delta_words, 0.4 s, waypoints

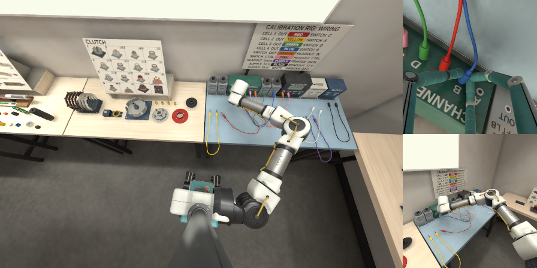R 255 877 685, 12 84 53, -99 10 6, 5, tips 0 -17 197, 3 4 198, -4 3 198. Base. Camera 924, 0 93 36, 100 0 0

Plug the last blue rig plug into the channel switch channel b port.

R left 1 up 1 near 3 tipaway 0 open 5t500486500i505501501m497501501 B500500500
